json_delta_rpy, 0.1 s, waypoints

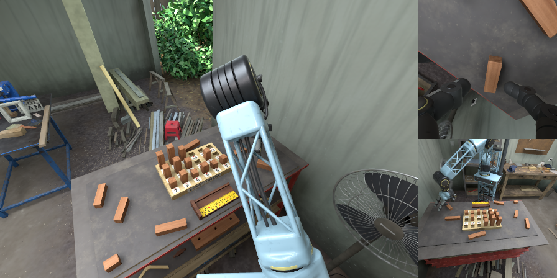R 728 -78 138, -16 -20 -97, 94 -32 -9, 50, tips 0 -38 176, 30 125 157, 0 35 178, -30 124 157. Base. Camera 24 202 823, 76 -1 -65, -2 -100 0

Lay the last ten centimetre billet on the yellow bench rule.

{"arm": {"position": {"x": -3.7, "y": -29.8, "z": -44.4}, "rotation": {"roll": -7.9, "pitch": -3.2, "yaw": -4.3}, "thumb": {"thumb_x": 0.0, "thumb_y": -0.6, "thumb_z": -0.2}, "index": {"index_x": 0.0, "index_y": 0.5, "index_z": -0.1}, "middle": {"middle_x": 0.0, "middle_y": 0.8, "middle_z": 0.0}, "ring": {"ring_x": 0.0, "ring_y": -0.1, "ring_z": 0.1}}, "base": {"forward": 0.5, "left": 0.0, "turn_left": 0.0}}
